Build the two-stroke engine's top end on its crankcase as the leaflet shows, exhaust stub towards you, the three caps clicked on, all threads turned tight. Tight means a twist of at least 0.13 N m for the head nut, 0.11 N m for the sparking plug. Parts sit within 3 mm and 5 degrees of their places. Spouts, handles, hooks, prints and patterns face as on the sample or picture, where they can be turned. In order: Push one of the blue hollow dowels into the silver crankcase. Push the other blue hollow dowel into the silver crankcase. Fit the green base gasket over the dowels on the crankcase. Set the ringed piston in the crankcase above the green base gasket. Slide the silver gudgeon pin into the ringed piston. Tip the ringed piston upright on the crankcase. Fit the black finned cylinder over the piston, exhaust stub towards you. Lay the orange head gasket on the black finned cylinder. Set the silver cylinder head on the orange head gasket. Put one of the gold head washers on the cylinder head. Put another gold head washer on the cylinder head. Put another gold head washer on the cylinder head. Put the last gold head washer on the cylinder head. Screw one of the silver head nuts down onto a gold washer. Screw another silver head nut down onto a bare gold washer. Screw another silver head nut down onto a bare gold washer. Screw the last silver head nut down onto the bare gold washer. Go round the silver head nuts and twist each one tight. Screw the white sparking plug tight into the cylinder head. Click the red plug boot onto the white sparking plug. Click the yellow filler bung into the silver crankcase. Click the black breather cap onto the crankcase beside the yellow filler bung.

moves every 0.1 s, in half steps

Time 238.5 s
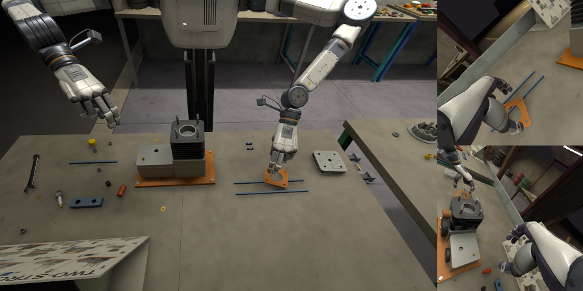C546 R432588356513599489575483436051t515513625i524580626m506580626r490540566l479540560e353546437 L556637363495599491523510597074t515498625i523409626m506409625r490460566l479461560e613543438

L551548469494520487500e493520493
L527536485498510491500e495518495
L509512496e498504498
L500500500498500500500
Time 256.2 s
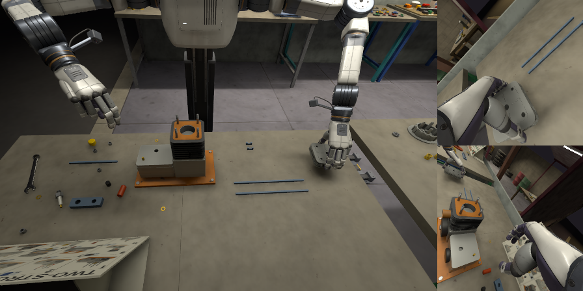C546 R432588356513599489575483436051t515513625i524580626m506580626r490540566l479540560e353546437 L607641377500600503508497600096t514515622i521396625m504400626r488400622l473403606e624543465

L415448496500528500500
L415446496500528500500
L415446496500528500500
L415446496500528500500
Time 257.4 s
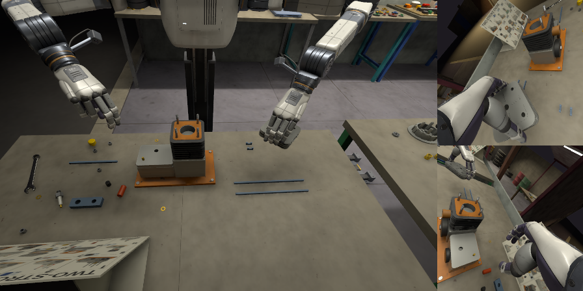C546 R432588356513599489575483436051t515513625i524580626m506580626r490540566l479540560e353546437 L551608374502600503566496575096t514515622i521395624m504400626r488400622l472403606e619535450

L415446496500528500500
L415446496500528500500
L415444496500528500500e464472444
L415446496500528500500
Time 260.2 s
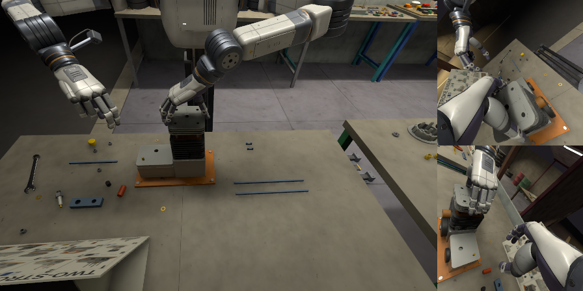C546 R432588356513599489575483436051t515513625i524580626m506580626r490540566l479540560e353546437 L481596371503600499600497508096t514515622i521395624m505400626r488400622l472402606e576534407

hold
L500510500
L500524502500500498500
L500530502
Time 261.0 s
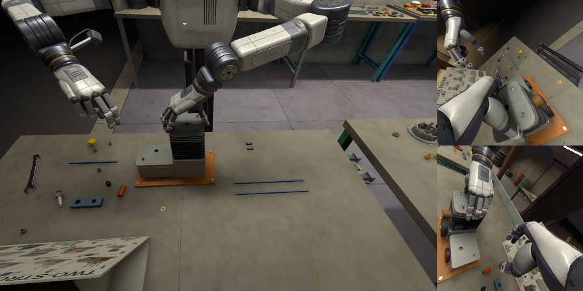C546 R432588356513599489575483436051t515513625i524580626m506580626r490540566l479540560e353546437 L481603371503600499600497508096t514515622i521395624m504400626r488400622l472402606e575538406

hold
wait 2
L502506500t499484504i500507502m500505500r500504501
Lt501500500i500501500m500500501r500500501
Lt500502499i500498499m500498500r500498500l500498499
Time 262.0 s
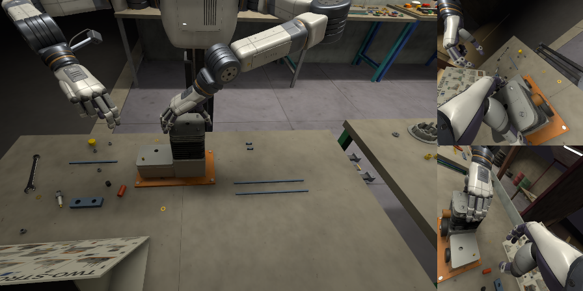C546 R432588356513599489575483436051t515513625i524580626m506580626r490540566l479540560e353547437 L481604371504600499600496508096t514522618i521388621m504389623r488389619l473395602e575537406

Lt501497501
Ll499498498
hold
hold
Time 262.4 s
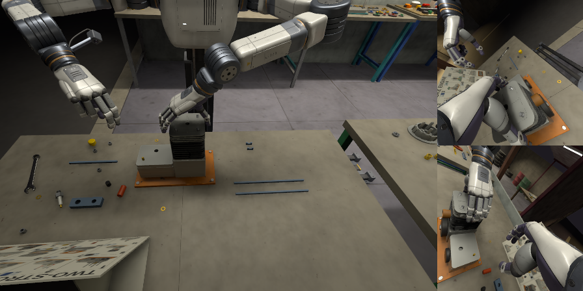C546 R431588356513599489575483436051t515513625i524580626m506580626r490540566l479540560e353547437 L481604371504600499600496508096t515519619i521388621m504388622r488387618l472391599e575537406

Ri500502500m500500499 Ll500499500
Rt500494501i498508501m499490495
Rt500485501i495517501m499473480
Rt500479499i494519499m500468462
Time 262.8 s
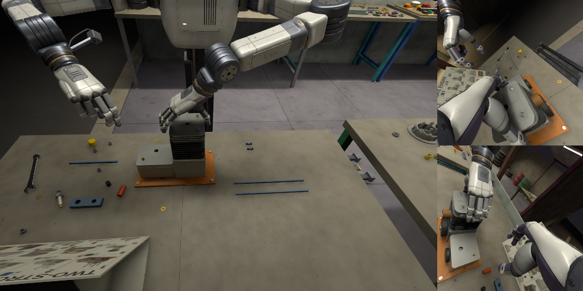C546 R431588356513599489575483436056t515506626i522590627m505565618r490540566l479540560e353547437 L481604371504600499600496508096t515519619i521388621m504388622r488387618l472389598e575537406

Rt500482498i494516497m501478458
Rt500489497i496509497
hold
Rm500500496
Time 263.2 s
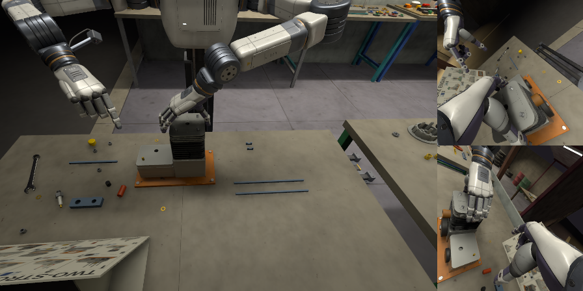C546 R431588356513599489575483436070t515489623i516605624m506544577r490540566l479540560e353547437 L481604371504600499600496508096t515519619i521388621m504388622r488387618l472389598e575537406

Rt500499500
hold
hold
R503504505t500502501i499498501 L500494500
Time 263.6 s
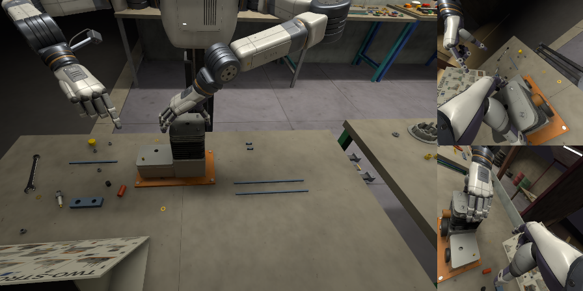C546 R431588356513599489575483436073t515487623i515606624m506544574r490540566l479540560e353547437 L481604371504600499600496508096t515519619i521388621m504388622r488387618l472389598e575537406

R515530527502496502500t500512502i499483500 L500458500500498500500
R529556554503494505500i500483498 L502422500500492502500
R534570567503494505500t500512500i500487494 L514416501497482506500
R538572570503494505500t500509495i501487484e497508508 L531432498497472508500e546450527
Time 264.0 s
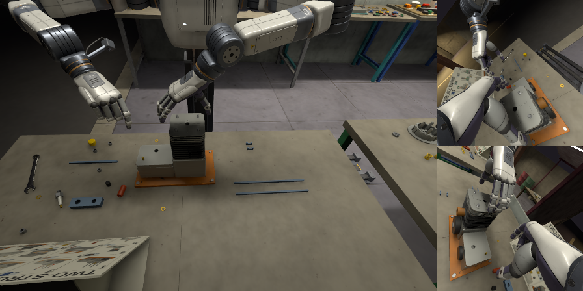C546 R436598365511599491577486438050t515500625i515587622m506544574r490540566l479540560e352548439 L482591371502600498599498514096t515519619i521388621m504388622r488387618l472389598e578531408

R538572570505494505500t500510490i501488486 L560462493496466509500e564460540
R538570568505494505500t501512483i502490491 L583490489496466509500
R538572568503494505500t501511487i501491498 L594502489497466508500
R538570568503492505500t501511492i501490500 L596502489497466508500
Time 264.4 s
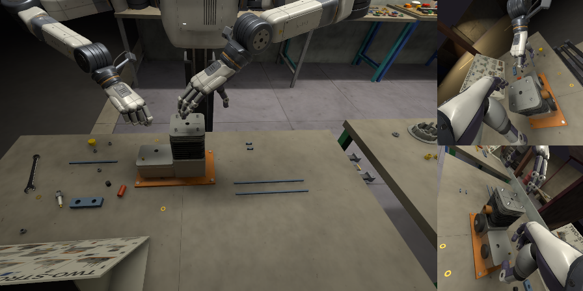C546 R443611378508599494580490441030t516514611i517574608m506544574r490540566l479540560e352552440 L495587369497600496594504535096t515519619i521388621m504388622r488387618l472389598e593526418

R538570568503492505500t501510497i501495500 L594502489496466509500
R536572568505494507500t501510499 L594504489496466509500e562500562
R537570566505494507500t500503499i501495498m500500499r500500499l500500499 L592504489497466508500e557502564
R538570568503494505500t500498500i500498500m500499500r499500500l500499500 L594502489497466508500e553508565
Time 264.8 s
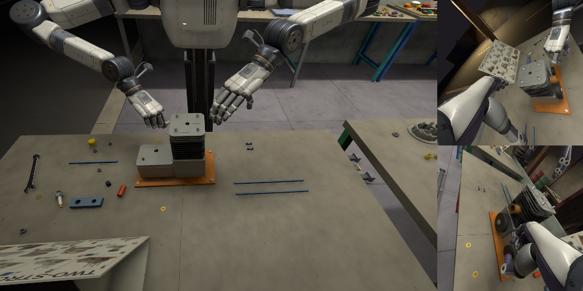C546 R452628394504600497583495445013t517527606i518566608m506544574r490540566l479540559e355560438 L517587366491599491579512560096t515519619i521388621m504388622r488387618l472389598e606527431

R538572568503494505500t500501500m500500501 L596502489497466508500e552514569
R535572565503494505500t500503500m500500501 L587502490497468508500e543512563
R529576554503494505500t501504500 L554502494499480504500
R519574538t500506498i501492497m500500498r501500499l500501499 L519502497
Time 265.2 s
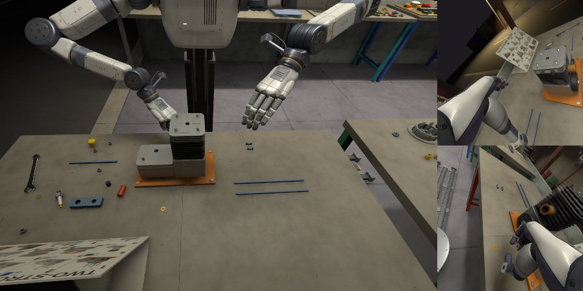C546 R459641407501600499586499448012t517528606i518565608m506543574r489540566l479539560e360572437 L533588364489598487565517574096t515519619i521388621m504388622r488387618l472389598e615529443

R509548518t500501500i500499500m500500499r501500500l500501500 L500500498500500500500
Ri500502500m500500501
Rm500500501l500500501
hold
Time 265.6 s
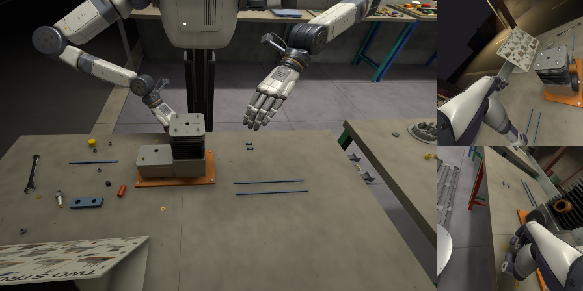C546 R460650410500600500586500449010t517529606i518564607m506543574r490540566l478540560e362576437 L534588364488598487564518575096t515519619i521388621m504388622r488387618l472389598e615529443

hold
hold
L498500500
hold
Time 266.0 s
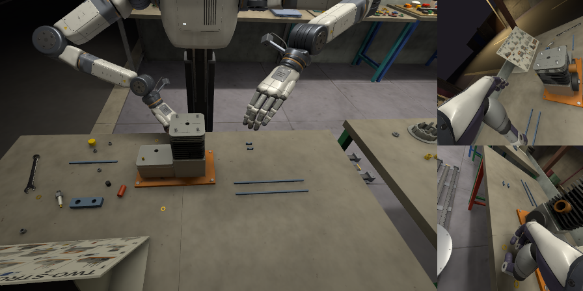C546 R460649410500600500586500449010t517529606i518565607m506543574r490540566l478539560e362576437 L534588364489598487564518575096t515519619i521388621m504388622r488387618l472389598e615529443

R500500498
hold
hold
hold
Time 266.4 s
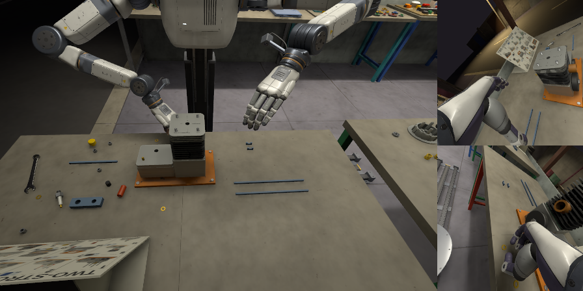C546 R460649410500600500586500449010t517529606i518565607m506543574r490540566l478539560e362576437 L534588364489598487564518575096t515519619i521388621m504388622r488387618l472389598e615529443

R511512496500498500500
R520524491
R518530493
R509528496
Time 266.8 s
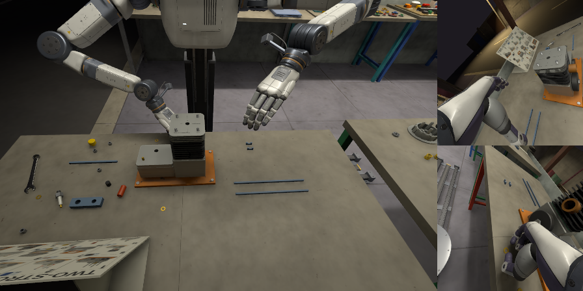C546 R463654408500600500586500450010t517529606i518565607m506543574r490540566l478539560e365579436 L534588364489598487564518575096t515519619i521388621m504388622r488387618l472389598e615529443

R502524498
R500520500
R498514502
hold
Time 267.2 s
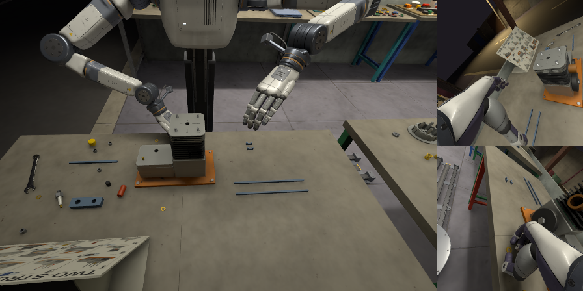C546 R464657408500600500586500450010t517529606i518565607m506543574r490540566l478539560e366581436 L534587364489598487564518575096t515519619i521388621m504388622r488387618l472389598e615529443

Ri499500501
hold
Rt501504501i500496502
R498506500502500502500i500496501
Ri500496501
Rt500502500i501496501
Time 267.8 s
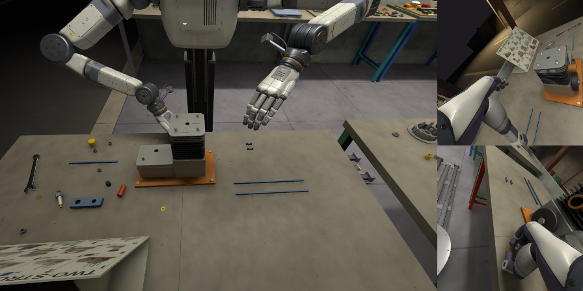C546 R464657408500600500587500450004t518533606i518561607m506543574r490540566l478539560e366581436 L534588364489598487564518575096t515519619i521388621m504388622r488387618l472389598e615529443

Rt500502500i501496501
Rt500502500i501496501
Rt500498500i499500500
Rt500499499i500499499m500500499r500500499l501500499
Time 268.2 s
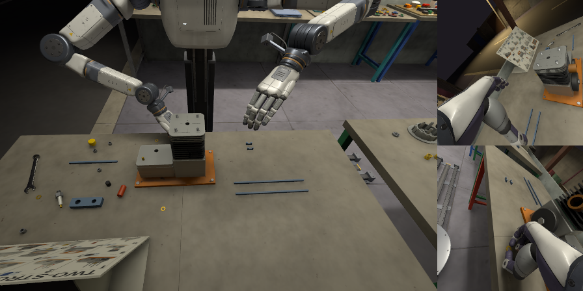C546 R464657408500600500587500450002t518534607i519559608m506543574r490540566l478539560e366581435 L534588364488598487564518575096t515519619i521388621m504388622r488387618l472389598e615529443

Rt500500499m500500498r500501498l501500498
Rm500500497
Ri500499501r500501498l500500498
hold
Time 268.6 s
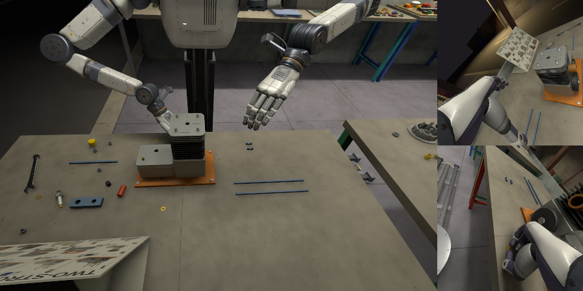C546 R464657408500600500586500450003t518533606i519559606m506543571r491541564l479540558e366581436 L534588364489598487564518575096t515519619i521388621m504388622r488387618l472389598e615529443

hold
R498496502
R498482502
R500446502500502500500t500501500m500500499r499500499l500500499e489474494
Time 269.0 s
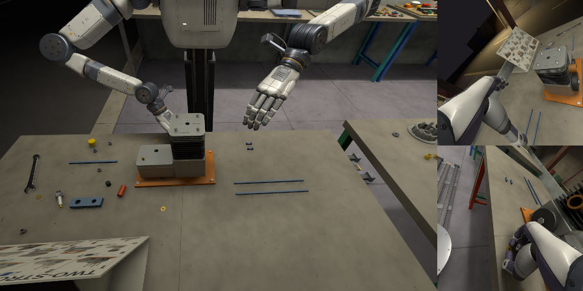C546 R463656408499600500586501450002t518533606i519558608m506543571r491541563l479539557e366580435 L534588364489598487564518575096t515519619i521388621m504388622r488387618l472389598e615529443

R500412500500504500500i500498499e481460490
R500394500500506500500e482456488
R500386498500506500500
R503384494500506500500
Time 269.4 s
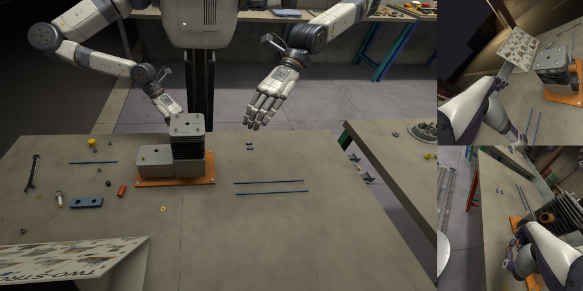C546 R463635408500600500584500446002t518533606i518558608m506543570r490541562l478540556e362571433 L534588364489598487564518575096t515519619i521388621m504388622r488387618l472389598e615529443

R504388491500508500500
R506392477500508500500
R511398463502506500500
R518408444502506500500
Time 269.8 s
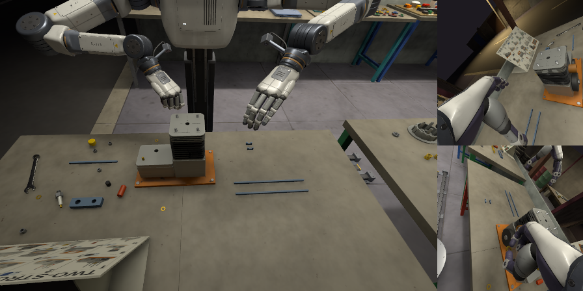C546 R465611404500600500581500442002t518533606i518558608m506543570r490541562l478540556e362563428 L534587364489598487564518575096t515519619i521388621m504388622r488387618l472389598e615529443

R523418429500508500500e531464445
R524428415500508500500
R525434409500506500500
R527446409500506500500
